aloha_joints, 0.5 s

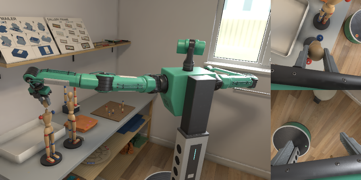R joints 24 86 -21 123 -92 94 -146, 419 -456 280, 0 0 -100, 0 -100 0, 110. L joints 65 119 -74 40 125 -101 -103, 55 931 411, 34 -21 -92, -51 -86 1, 33. Torso joints 700. Base. Camera -1159 783 927, 89 -30 -34, -30 -95 6
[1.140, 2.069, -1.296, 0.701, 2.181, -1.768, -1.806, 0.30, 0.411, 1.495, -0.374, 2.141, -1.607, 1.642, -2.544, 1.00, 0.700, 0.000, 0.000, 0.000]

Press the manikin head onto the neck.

[1.153, 2.071, -1.312, 0.710, 2.179, -1.759, -1.805, 0.00, 0.411, 1.496, -0.374, 2.141, -1.607, 1.641, -2.544, 1.00, 0.700, 0.000, 0.000, 0.000]
